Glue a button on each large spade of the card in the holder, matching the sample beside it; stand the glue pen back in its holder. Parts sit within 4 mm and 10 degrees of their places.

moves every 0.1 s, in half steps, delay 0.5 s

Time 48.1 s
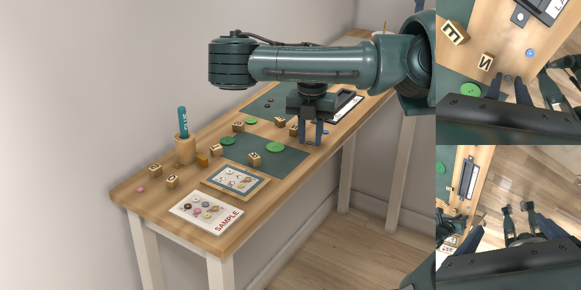C532 R618586508500600500600500503110e693545504 L545658497500600500593500463027e502579440

L500472500
L498440499
L488412499500494500500
L473406501500484500500
L440430506499466502500e502548469
L406464511499446502500e505548466
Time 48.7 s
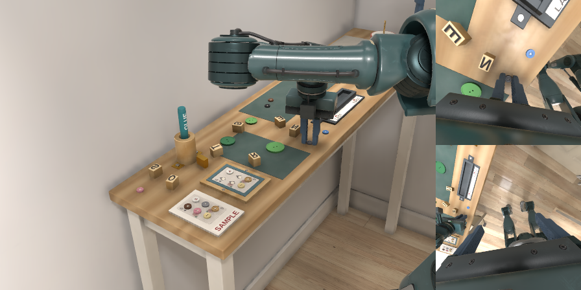C532 R618586508500600500600500503110e692544504 L545658497500600500593500463014e502579440

L387490510498436499500
L385498509498434499500
L385500509499434502500
L388500508499432502500
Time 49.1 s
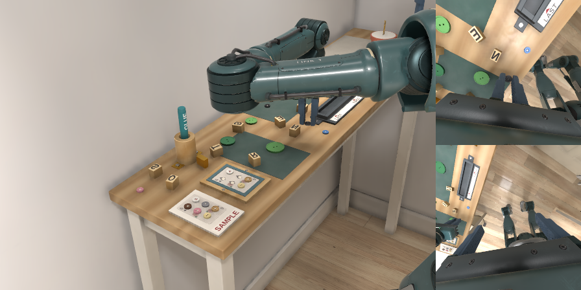C532 R618586508500600500600500503110e692544504 L542642497501600501595500468014e502588433

L399502496499432502500
L416500482499434502500e505514483
L441502460499434502500e509520469
L464502438499434502500e513518447
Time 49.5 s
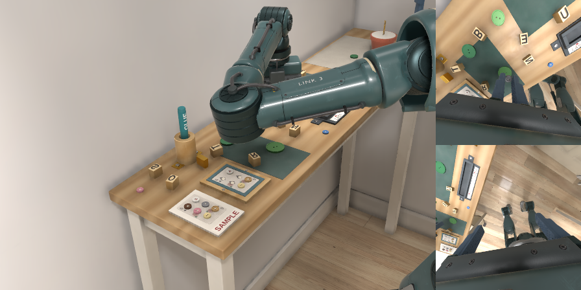C532 R618586508500600500600500503110e693544504 L524637498501600500600499503014e503598427

L489502414500434500500e523524427
L508500398498434499500e531526413
L516500392498434499500e542534410
L518508393498436499500e551542417
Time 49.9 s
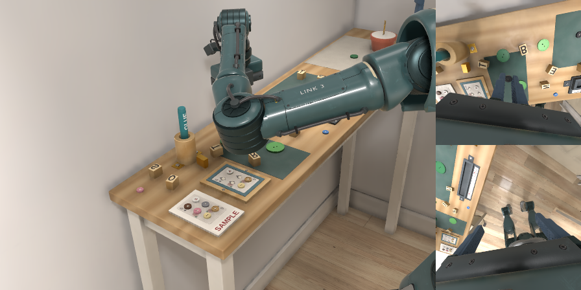C532 R618586508500600500600500503110e693544504 L501637498501600500584499554014e504602425

L514538413498448499500e556544426
L511570439498464499500e554540441
L506576471500482500500e540526461
L505562491
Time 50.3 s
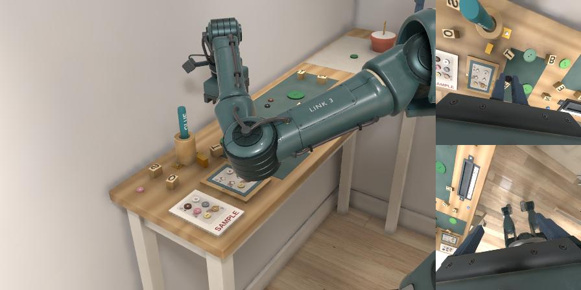C532 R618586508500600500600500503110e693544504 L497637481500600501550499587014e509607411

L502534501
hold
hold
hold
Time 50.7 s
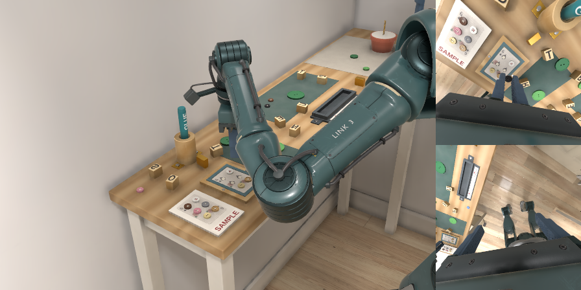C532 R618586508500600500600500503110e692544504 L500644462500600500514500599014e520615395

hold
L501508504
L501516504
L499518504
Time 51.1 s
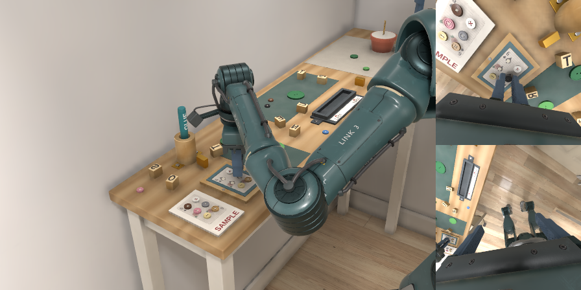C532 R618586508500600500600500503110e693544504 L501653461500600500511500599014e523618392

L499514502
L500508500
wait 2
L500500500
hold
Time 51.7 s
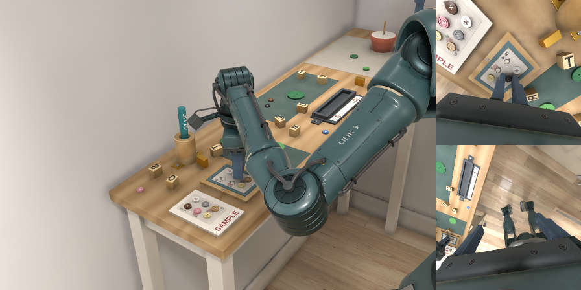C532 R618586508500600500600500503110e693544504 L501655462500600500512500599014e523618392

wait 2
L500500500500500500510
L500500500500500500504
L498490499
L496466499
L480448496
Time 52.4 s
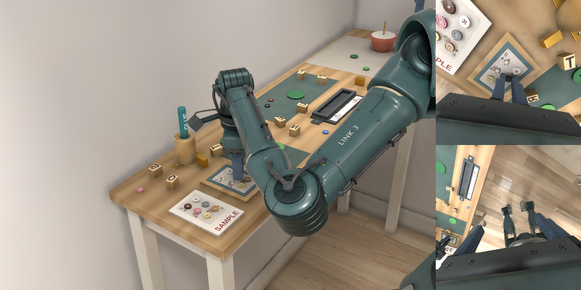C532 R618586508500600500600500503110e693544504 L501656462500600500512500599014e523618392

L441452494500498500500
L407468490
L389488489
L384502490500498500500e470470525
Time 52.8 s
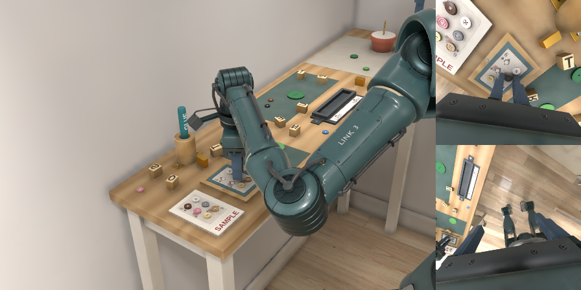C532 R618586508500600500600500503110e693544504 L501655462500600500511500599018e523618392

L380508489e468466531
L380508489499498502500e466466538
L380508489499498502500e466466547
L391508490499498502500e467464549
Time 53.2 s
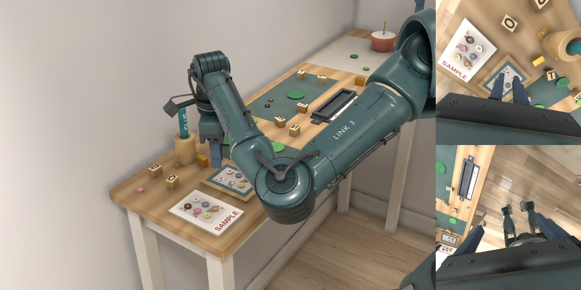C532 R618586508500600500600500503110e693544504 L487645460500600500511500599018e519615396

L413506492
L440504493
L470502496
hold
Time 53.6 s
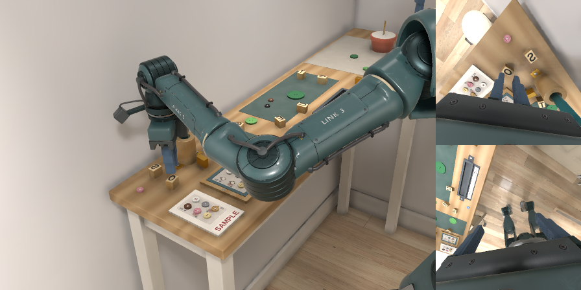C532 R618586508500600500600500503110e693544504 L466646458501600500509500600018e513609402

L500500500499498502500
hold
hold
L499508498500508500509
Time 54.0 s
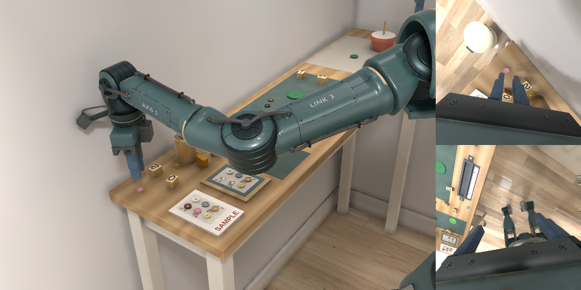C532 R618586508500600500600500503110e693544504 L448648456501600500508500600018e507602412

L499514496500514500500
L499528496500516500500
L501540498500516500500
L501542498500510500500
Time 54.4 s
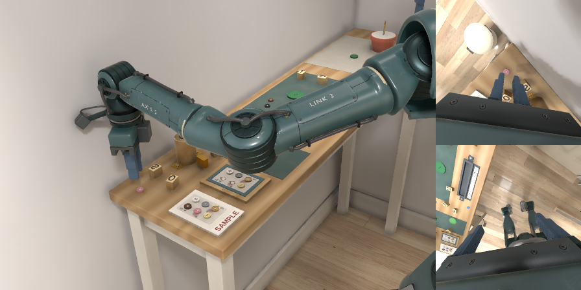C532 R618586508500600500600500503110e693544504 L447648456500600500508500600018e507602412

L500532500
L500522500
L500516500
hold
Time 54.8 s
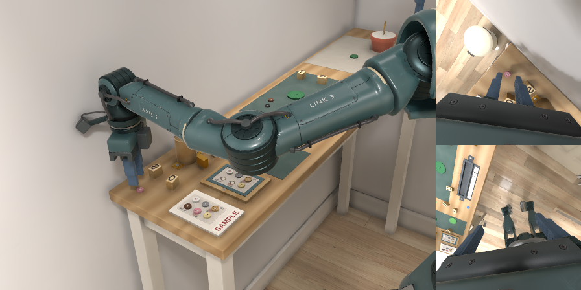C532 R618586508500600500600500503110e692544504 L446651455500600500515500599027e507602412

hold
hold
hold
hold
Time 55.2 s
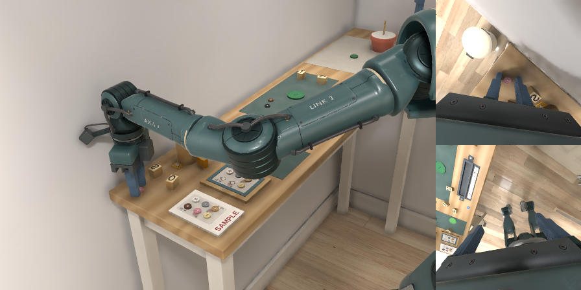C532 R618586508500600500600500503110e692544504 L446658455500600500520500598028e507604412

L499502498
L497498497
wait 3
L500498500500500500482
hold
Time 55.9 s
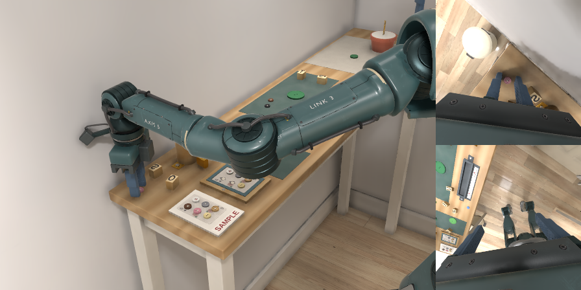C532 R618586508500600500600500503110e693545504 L446658455500600500520500598027e507604412

L500500500
hold
hold
hold
L500476500
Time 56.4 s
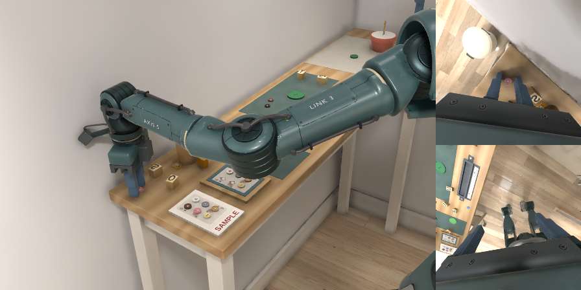C532 R618586508500600500600500503110e693544504 L446658455500600500520500598024e507604412

L506452500
L529438500500496500500e507494477
L556440501500490500500
L581460500500486500500
L596486500500482500500
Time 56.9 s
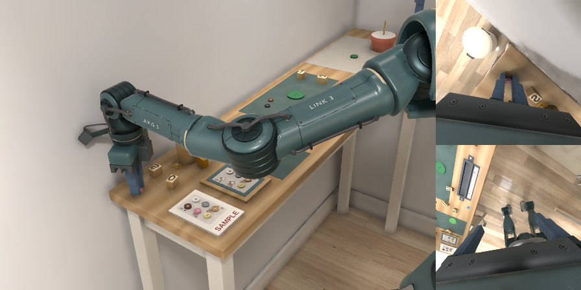C532 R618586508500600500600500503110e692544504 L446658455500600500520500598014e507604412

L603500502501480498500
L605502503501482498500e534532460
L607502503499482498500
L605504503499482498500
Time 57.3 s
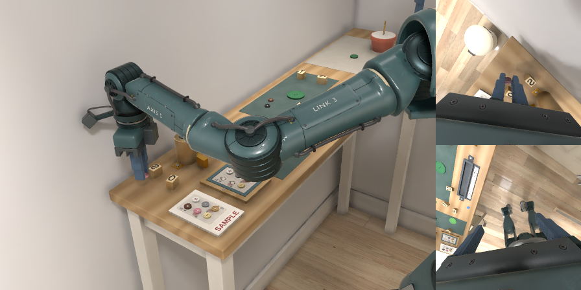C532 R618586508500600500600500503110e692544504 L452646455500600500517500599014e509604408

L601514504501482496500
L589528502501484496500
L558540502501490498500
L526542503501494498500
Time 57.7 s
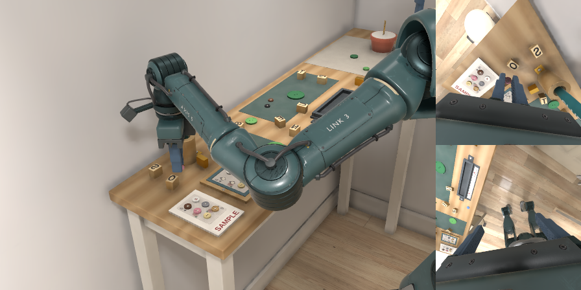C532 R618586508500600500600500503110e692544504 L472644456499600500504500600014e516612398

L508528502
hold
hold
hold
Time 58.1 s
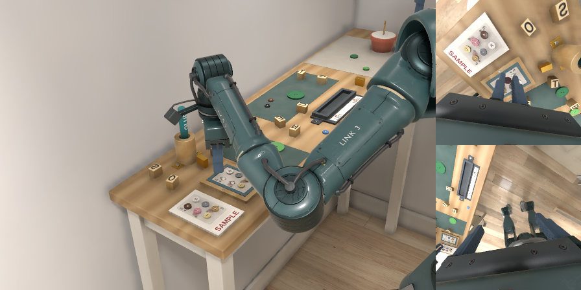C532 R618586508500600500600500503110e692544504 L492647456499600500491500600014e523618393

hold
L500510500
L502518501e502498494
L500518500
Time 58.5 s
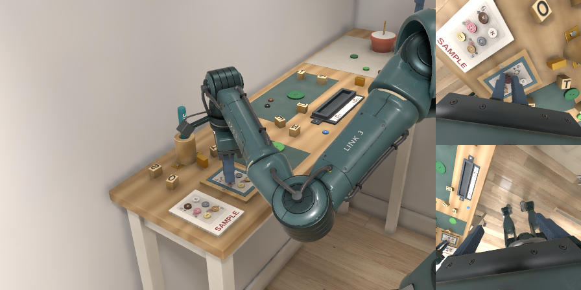C532 R618586508500600500600500503110e692544504 L496653456500600500488500599014e526621391

L500514500
hold
hold
hold
L500500500
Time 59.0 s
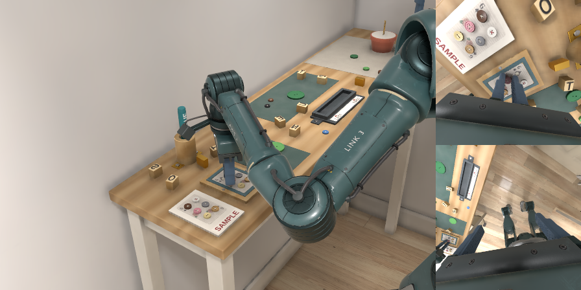C532 R618586508500600500600500503110e693544504 L496655456500600500488500599014e526621391

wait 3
L500500500500500500510
L500500500500500500504
L499492502
L501470502
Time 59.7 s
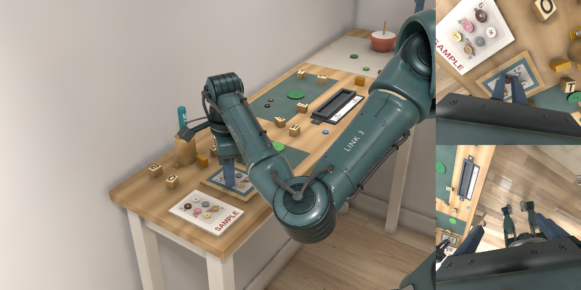C532 R618586508500600500600500503110e692545503 L496656456500600500488500599014e526621391

L504446514500504500500
L508430538500510500500e455458527
L513430564500516500500e439442545
L519442586500520500500e436446565
L522452598500520500500e440452579
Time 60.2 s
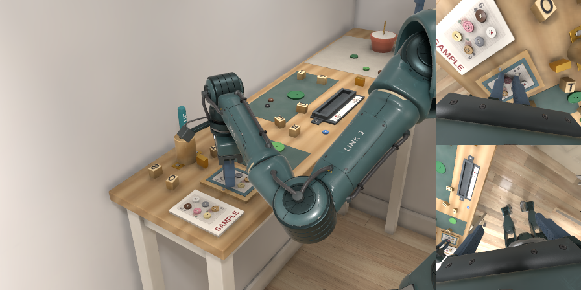C532 R618586508500600500600500503110e692545503 L496655456500600500488500599018e526620391

L522456600500522500500
L522456600500522500500
L522458600500522500500
L522458600500522500500
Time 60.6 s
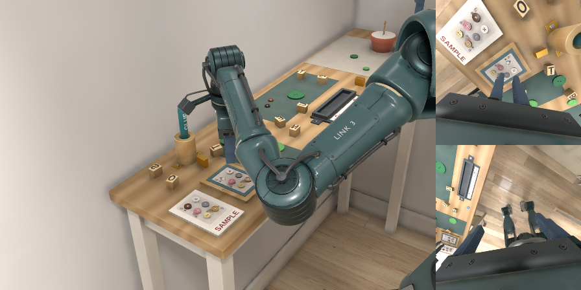C532 R618586508500600500600500503110e692544504 L497642464500600500495500600018e518613396

L522458600501522498500
L522456598501522498500
L520456597502522501500
L518462590502522501500
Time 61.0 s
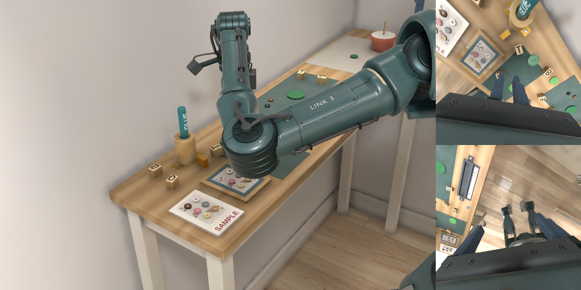C532 R618586508500600500600500503110e692545503 L502632485500600500510500599018e506602414

L515470571502516501500
L512480547500510500500
L504490522
L500498506502502501500
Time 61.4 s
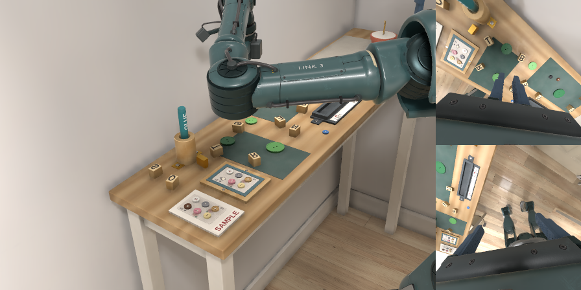C532 R618586508500600500600500503110e692545503 L506623506500600499526501597018e501585433

hold
hold
hold
hold
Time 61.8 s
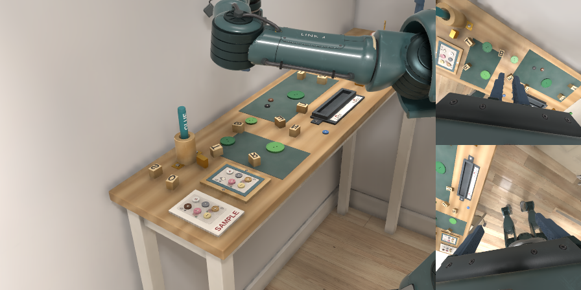C532 R618586508500600500600500503110e692545503 L509617520500600500537500593018e504571447

B504496500
B511489500
B520480501
B525475501
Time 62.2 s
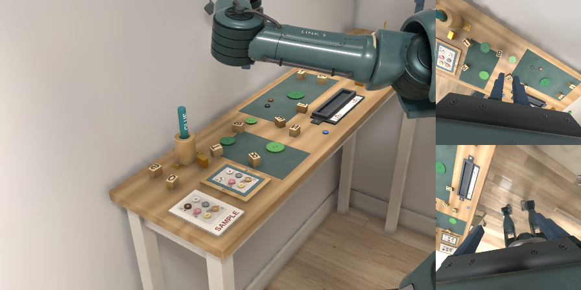C532 R618586508500600500600500503110e692545503 L510616522500600500538500592018e504571447

B526474501
B522478500
B514486500
hold
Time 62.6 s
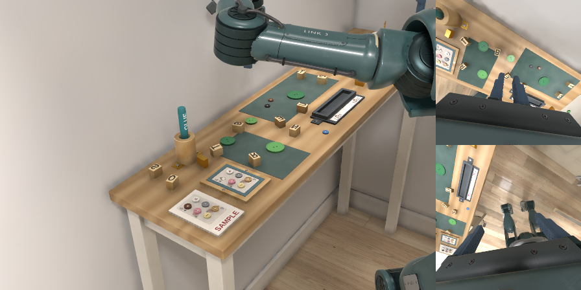C532 R621586510500600500600500503110e694545505 L512616524500600501538499592018e505571449

hold
hold
hold
hold
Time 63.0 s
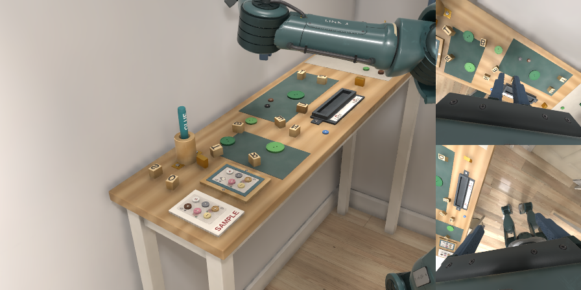C532 R631586521500600500600500503110e704545516 L522616535500600500538500592018e515571459

hold
hold
L504524516500516500500
L507550533500534500500
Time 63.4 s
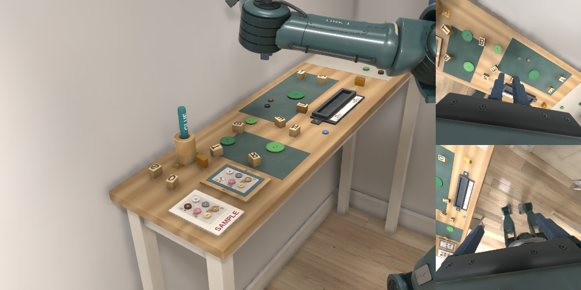C532 R631586521500600500600500503110e705545517 L522616535500600500538500592018e516571461

L511578551500550500500e516480548
L514590560501560498500e525468565
L516596563501564498500e534468578
L512594560500562500500e541478584
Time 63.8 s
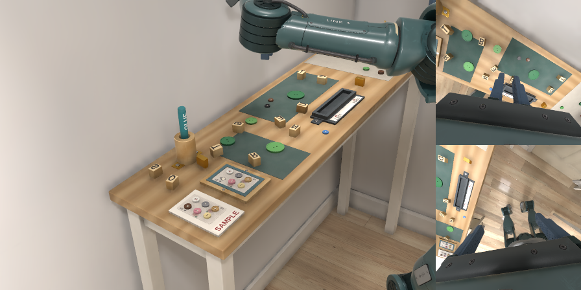C532 R631586521500600500600500503110e705545517 L522617535500600501539500592018e516571461

L509578550502552501500e538490573
L506554537502538501500e529498552
L505528520502520501500e515502527
L502510507e506502510
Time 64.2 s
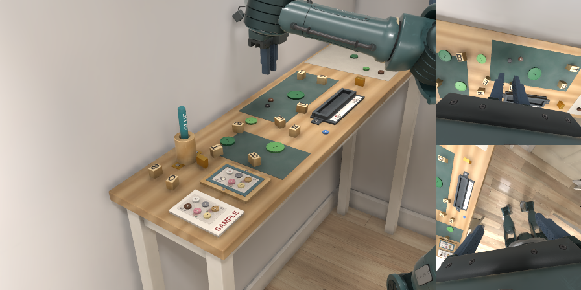C532 R631586521500600500600500503110e705545517 L524631544500600500566500575018e520567470

hold
hold
hold
hold
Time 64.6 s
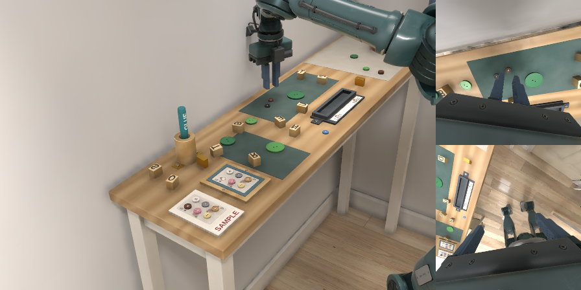C532 R631586521500600500600500503110e705545517 L527647555500600500590500544018e527564485

hold
L499502502500510500509e503496503
L498504501500520500500e506492508
L497508503500530500500
L497510503500536500500
L497514503500540500500e506502508
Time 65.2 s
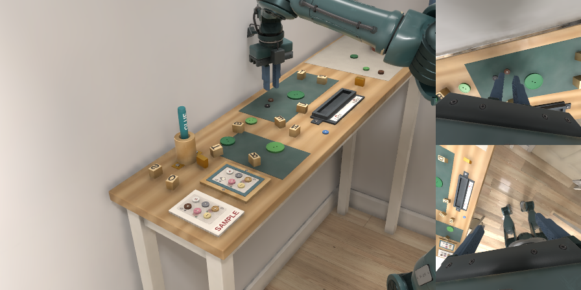C532 R631586521500600500600500503110e705545517 L527648556500600500590500543018e528564486

L497518503500536500500e509498511
L498532501500524500500e508506515
L498546499500510500500e510510517
L500542500e510510517
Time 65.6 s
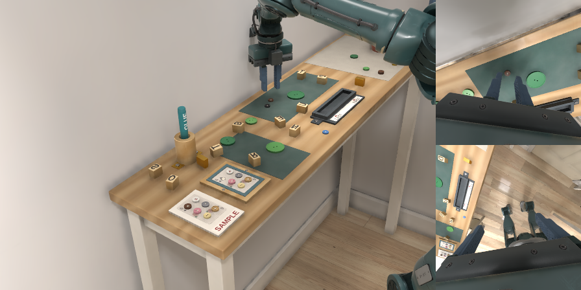C532 R631586521500600500600500503110e705544517 L526649556500600500596500528027e529563487

L500524500e506506510
L500512500e503502505
Le503502505
hold
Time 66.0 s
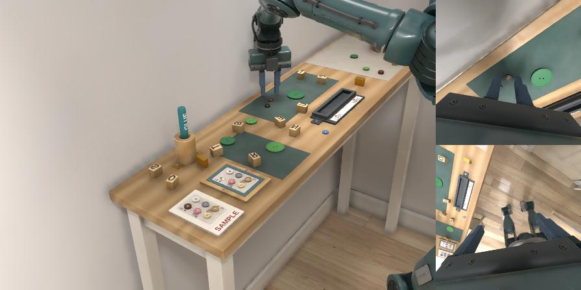C532 R631586521500600500600500503110e705544517 L526654557500600500600500507027e530564490

hold
hold
L502504499
L503498497
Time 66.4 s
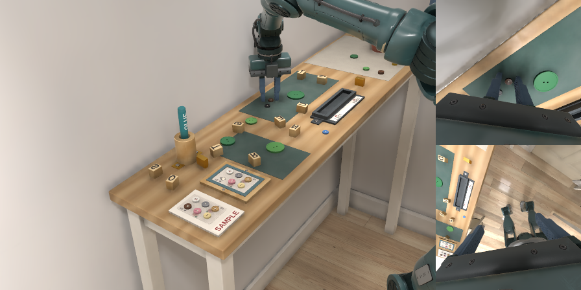C532 R631586521500600500600500503110e705544517 L526657557499600500600501506027e532565492

L505496497
hold
hold
hold
L500500500501500498482
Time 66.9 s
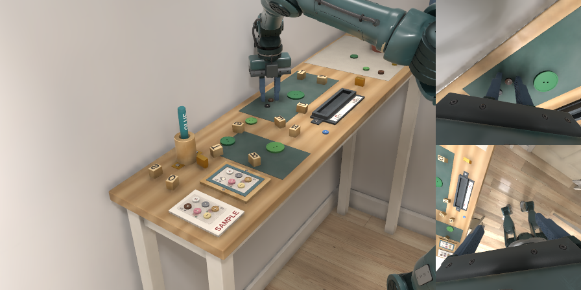C532 R631586521500600500600500503110e705545517 L526657557499600500600501506028e532564492

hold
L500500500500500500500
hold
hold
hold
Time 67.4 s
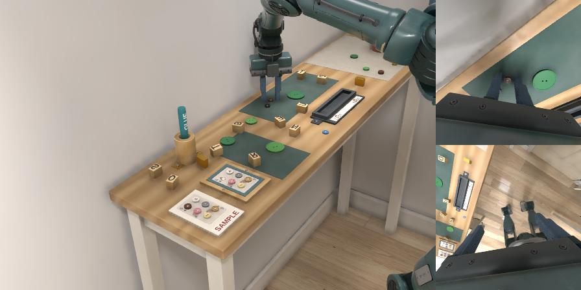C532 R631586521500600500600500503110e705545517 L526657556500600500600500506027e531564492

L498474499500500500505
L496448493500496500500
L487438465500482500500
L475448433500468500500
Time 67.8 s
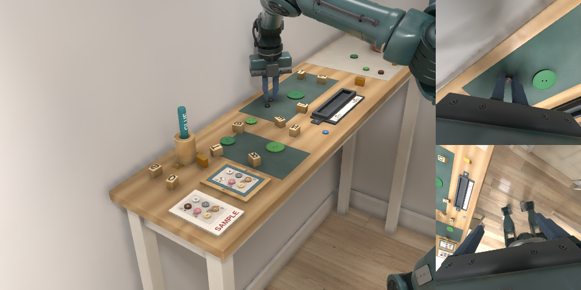C532 R631586521500600500600500503110e705545517 L526657556500600500600500506014e531564491

L465468409500458500500
L462488400498452499500
L465500403498452499500e465508403
L469502410498456499500e475506412
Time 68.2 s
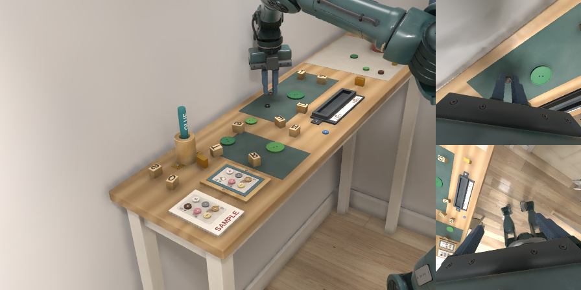C532 R631586521500600500600500503110e705545517 L526650555500600501600500509014e531561489

L469502412498458499500e490486424
L467502410498456499500e504464435
L464500407498452501500e512456437
L463500402498450501500
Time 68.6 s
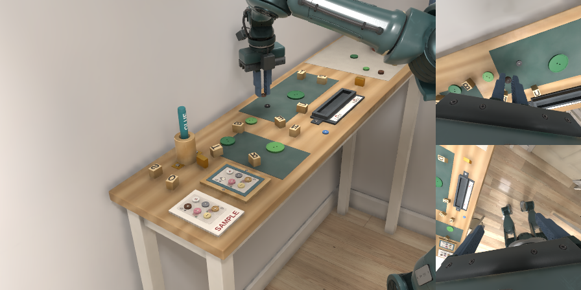C532 R631586521500600500600500503110e705545517 L519644537500600501592500539014e522558470

L461502395498450499500
L460502393498450499500
L462500394498448499500
L461500395498448499500
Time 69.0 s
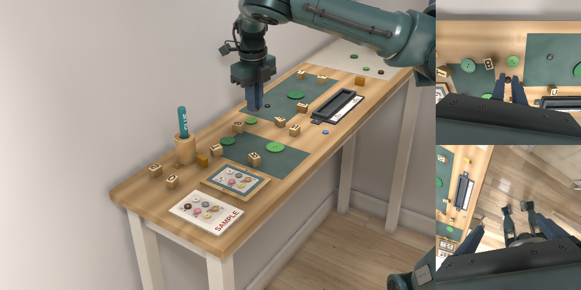C532 R631586521500600500600500503110e705545517 L512645518500600501575499566014e519555453

L461502395498448499500
L461502395498450499500
L462506398500450500500
L463514402500452500500
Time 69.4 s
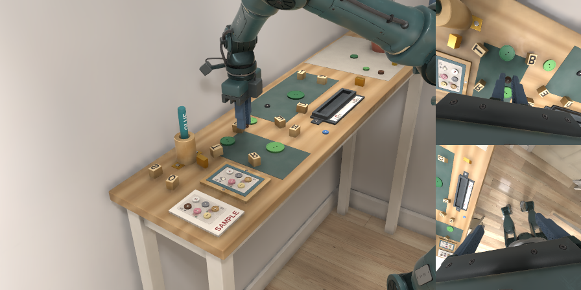C532 R631586521500600500600500503110e705545517 L504645497500600501547500588014e524545441

L469526418498460499500
L481540451498476499500e491512504
L493540481498490499500
L497524495
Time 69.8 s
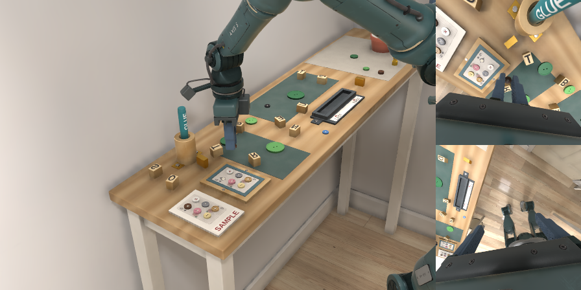C532 R631586521500600500600500503110e705545517 L496645475500600500512500599014e529539432

L500506500499500502500
hold
hold
hold
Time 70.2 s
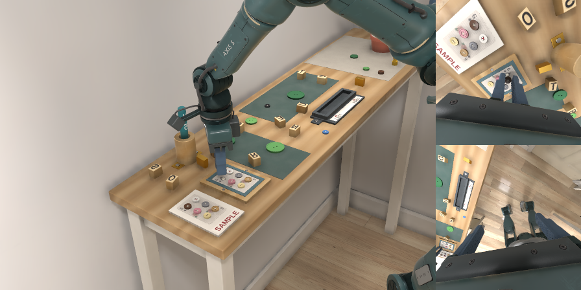C532 R631586521500600500600500503110e705545517 L491651460501600500487500599014e530540427

L498506501
L498510501
L498514501
L499512502
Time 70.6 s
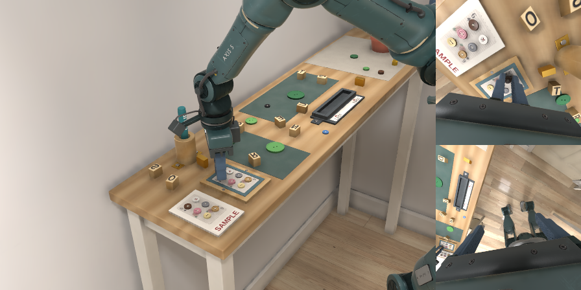C532 R631586521500600500600500503110e705545517 L491653460500600500487500599014e529541429

hold
hold
hold
L500500500
hold
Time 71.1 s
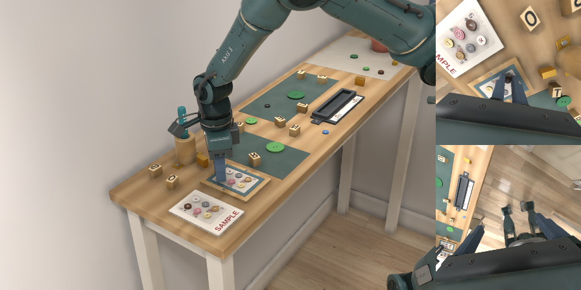C532 R631586521500600500600500503110e705545517 L490654460500600500487500599014e528542429

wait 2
L500500500500500500510
L500500500500500500504
L500494500
L500478500
L502454499
L508430494
